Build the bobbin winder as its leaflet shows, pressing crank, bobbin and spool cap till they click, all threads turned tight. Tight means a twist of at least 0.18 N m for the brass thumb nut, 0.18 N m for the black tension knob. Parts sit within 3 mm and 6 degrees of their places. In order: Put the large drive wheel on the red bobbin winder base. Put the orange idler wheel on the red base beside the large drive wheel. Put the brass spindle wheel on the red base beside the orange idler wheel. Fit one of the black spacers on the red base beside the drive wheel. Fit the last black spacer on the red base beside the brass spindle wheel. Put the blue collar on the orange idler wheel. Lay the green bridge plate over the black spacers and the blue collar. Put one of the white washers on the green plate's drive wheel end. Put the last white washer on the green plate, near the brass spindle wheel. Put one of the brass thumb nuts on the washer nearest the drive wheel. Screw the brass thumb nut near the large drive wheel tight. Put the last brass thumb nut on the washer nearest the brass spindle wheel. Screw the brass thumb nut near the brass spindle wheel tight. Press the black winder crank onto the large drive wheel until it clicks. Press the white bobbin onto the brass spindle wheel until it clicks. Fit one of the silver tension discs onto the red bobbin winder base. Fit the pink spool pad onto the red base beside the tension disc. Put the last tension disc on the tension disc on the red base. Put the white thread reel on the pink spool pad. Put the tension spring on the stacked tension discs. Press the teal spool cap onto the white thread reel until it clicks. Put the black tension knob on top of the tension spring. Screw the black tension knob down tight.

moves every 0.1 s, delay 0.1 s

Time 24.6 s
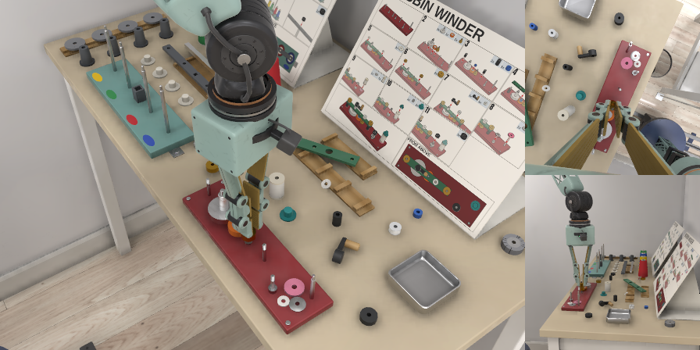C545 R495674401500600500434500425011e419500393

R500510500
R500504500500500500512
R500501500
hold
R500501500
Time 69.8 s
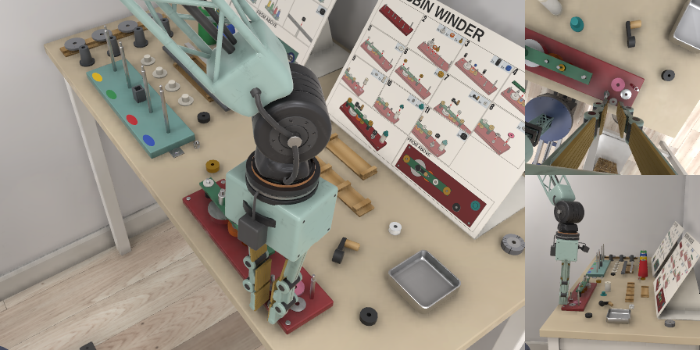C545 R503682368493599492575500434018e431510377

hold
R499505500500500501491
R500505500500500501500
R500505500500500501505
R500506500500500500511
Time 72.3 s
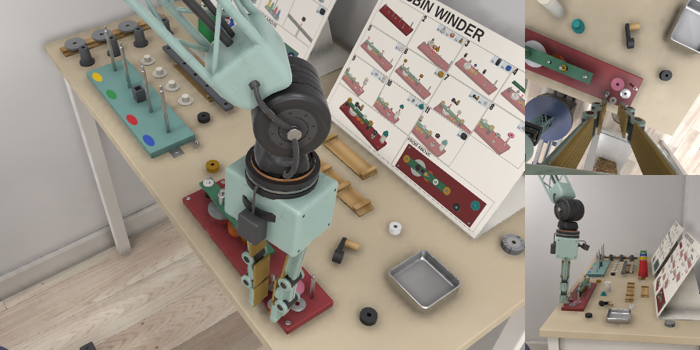C545 R503680369493599492575500434028e430509378

hold
hold
R499507500
R499513500
R500513500
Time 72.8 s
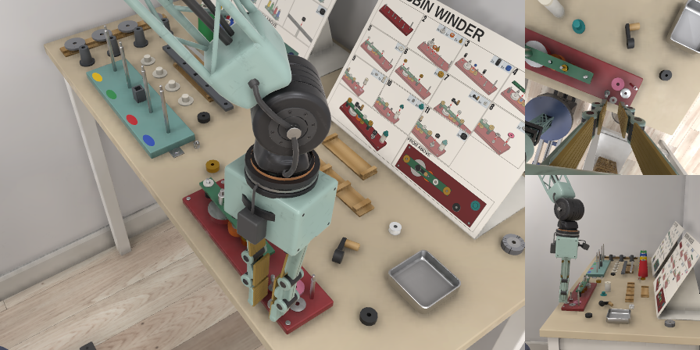C545 R503681369493599492575500434029e429508378

R500508500
hold
R500506500500500501490
R500506500499500501490
hold
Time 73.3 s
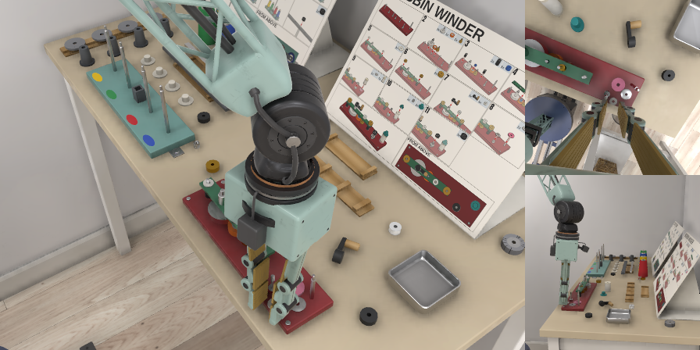C545 R503682368493599492575500434025e431510377

R499506501500500500497
hold
hold
hold
hold
R499501500499500501496
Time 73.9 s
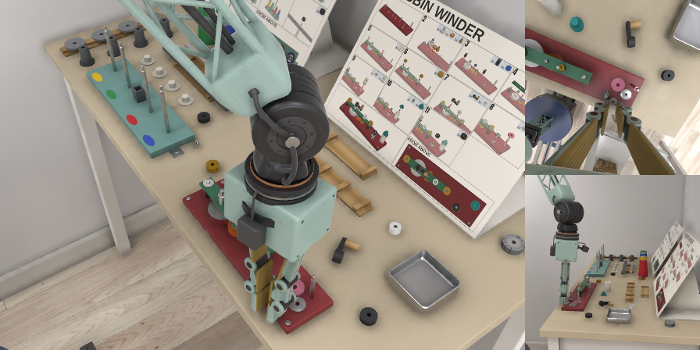C545 R503682368494600492575500434017e431510377

R499494500
R500479501
R500464502
R498459509
R497463520
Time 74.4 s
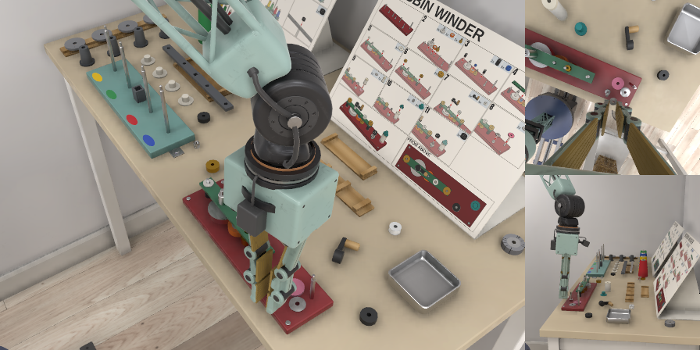C545 R503674369493599491575499434016e426505378

R495479536
R493496546
R495513540
R496519527
R498515513
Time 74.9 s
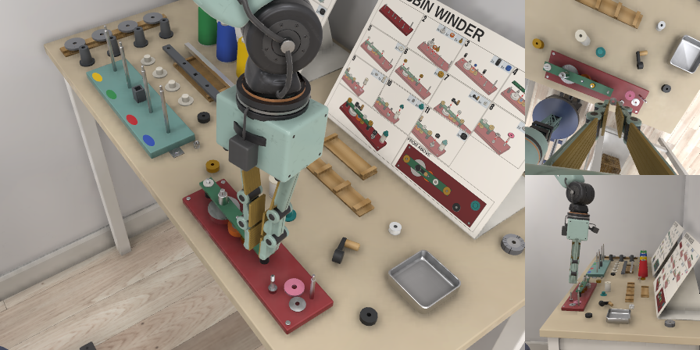C545 R501666386493599490575498434016e421501388

hold
hold
hold
R500503500
R500506500
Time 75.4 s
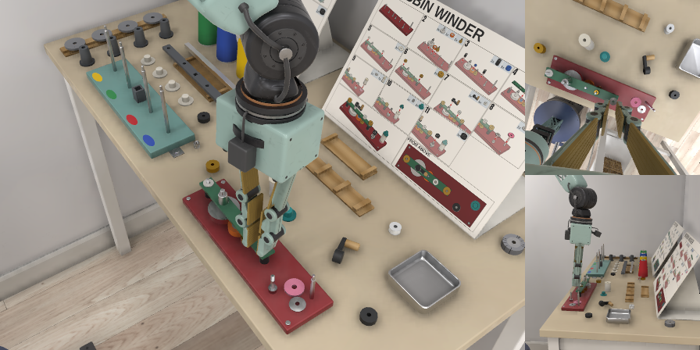C545 R500670389493599492575500434016e423502390

R500509500
R500509500
R500509500
R500507500
R500504500
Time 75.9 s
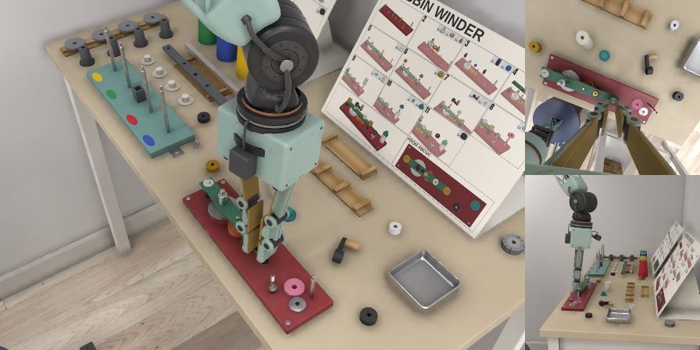C545 R500674389492599492575500434016e425504390

hold
hold
R500500500500500500511
hold
hold
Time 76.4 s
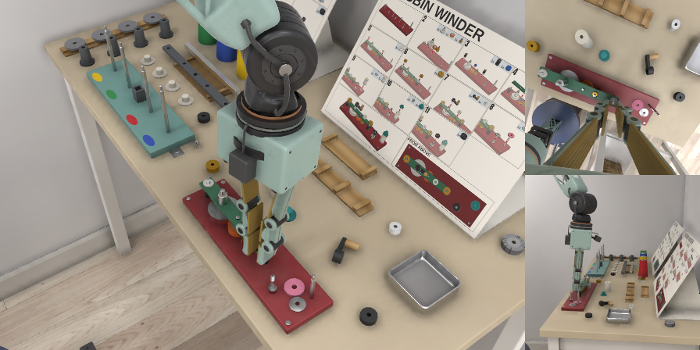C545 R500675389493599492575500434017e425505390

hold
hold
R500501500
R500492500
R500475501
R497464508501497500500
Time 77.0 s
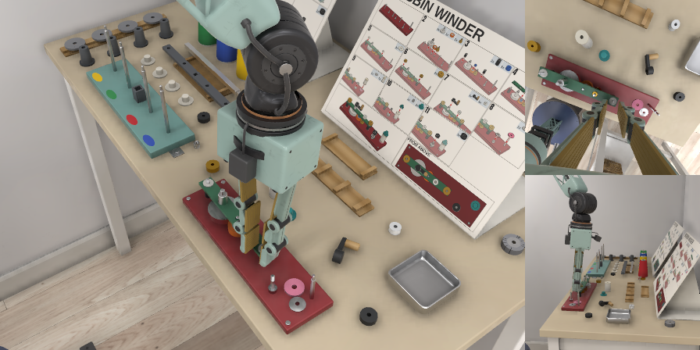C545 R500674389493599492575500434028e425504390

R492469521501492500500
R487484533501487500510
R483497543502483500500
R482505548503482500500
R481508550503481500500
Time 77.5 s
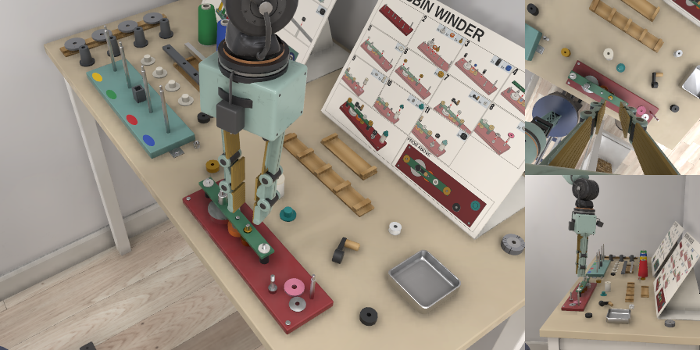C545 R495662402495600492585500448038e414496396

R480509550503481500500
R480508550504481500500
R480508550505481500500
R481508549505481500500
R482511546504482500500
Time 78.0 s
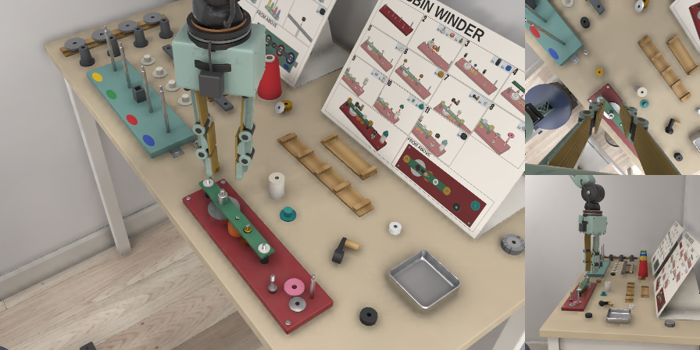C545 R485666429499600495598500481038e409495409

R484517541504483500500
R488525531504487500500
R493533518
R497528508
R499514503
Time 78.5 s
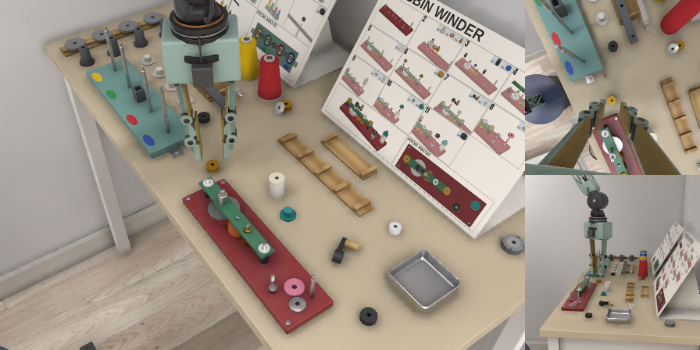C545 R478676447500600498600500506038e411499421

hold
hold
R500501500
hold
R500501500
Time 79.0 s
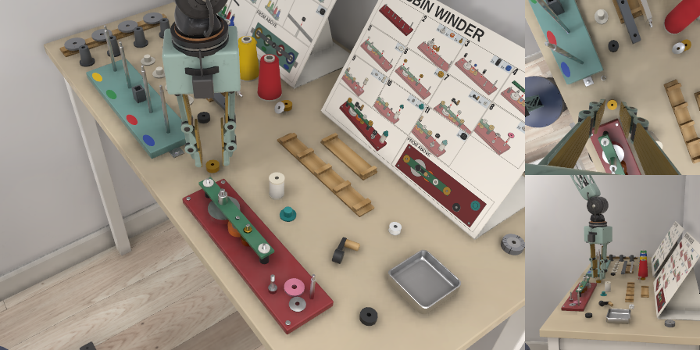C545 R478680448500600500600500506038e413501421

hold
hold
hold
R500509501
R499517501
R499515501
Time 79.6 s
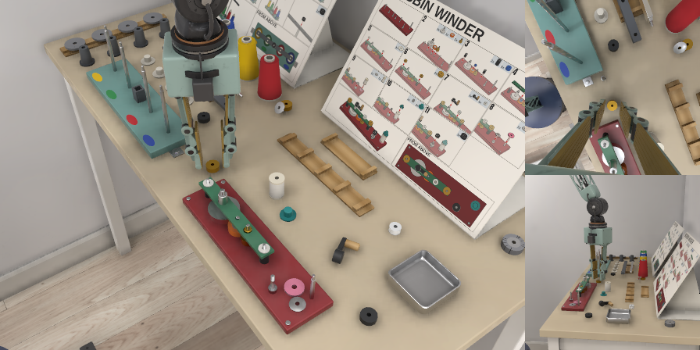C545 R478681448500600500600500506038e414501421

R499506500
hold
hold
hold
R500500500500500500478
hold
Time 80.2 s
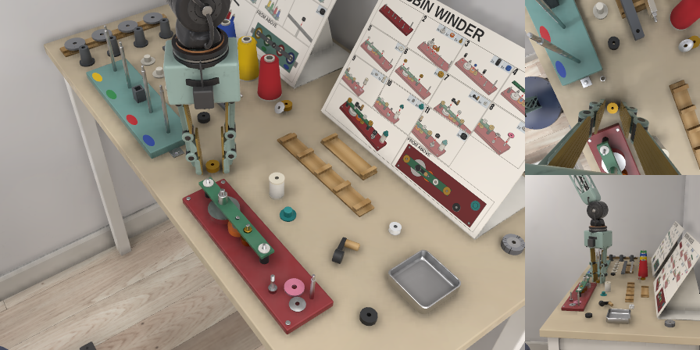C545 R478685448500600500600500506038e416503422

hold
hold
hold
hold
R500493498500499500500
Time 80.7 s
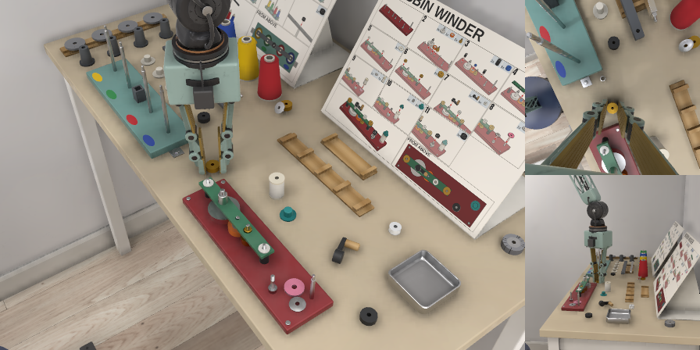C545 R478685448500600500600500506025e416504423

R500480494500498500500
R500471486500495500500
R500471475500491500500
R500474467500488501500
R500475464500486501500
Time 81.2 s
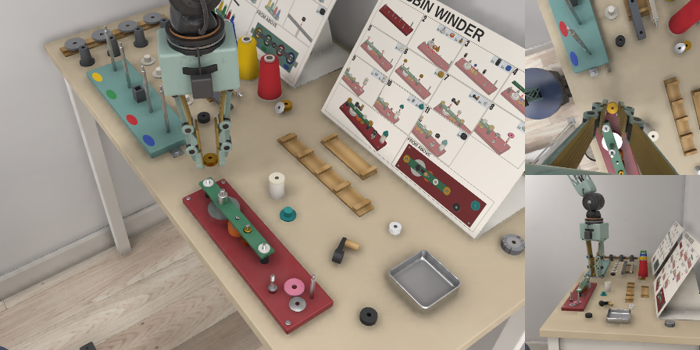C545 R477675443501600500599499514025e410497417

R500483468499488501500
R500497477498492501500
R501505488498496500500
R501505496
hold
